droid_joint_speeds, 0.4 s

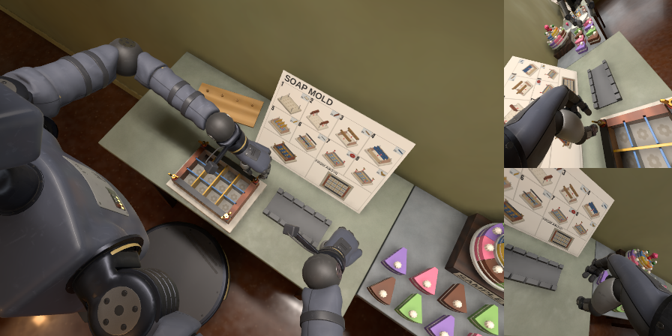R joints 99 87 -124 124 -138 44 -121, 440 -372 198, -1 0 -100, 100 -1 -1, 36, tips 15 21 125, 24 72 126, 6 72 126, -10 40 66, -21 39 59. L joints 62 20 -91 100 48 -50 22, 448 -78 131, 1 1 -100, -44 90 1, 9, tips 15 -30 125, 15 -64 126, 7 -44 74, -10 -41 66, -21 -39 59. Torso joints 878. Base. Camera 200 -334 1054, 25 28 -93, 75 -66 1

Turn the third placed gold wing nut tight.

[0.00, 0.00, 0.00, 0.00, 0.00, 0.00, 0.01, 0.63, 0.000, 0.000, 0.000, 0.000, 0.000, 0.000, 0.000, 0.000, 0.000, 0.000, 0.000, 0.000, 0.000, 0.000, 0.000, -0.43, -0.24, 0.24, 0.11, -1.05, -0.98, 1.49, 0.90, 0.000, 0.000, 0.000, 0.000, 0.000, 0.000, 0.000, 0.000, 0.000, 0.000, 0.000, 0.000, 0.000, 0.000, 0.000, 0.000, 0.000, 0.000, 0.000]
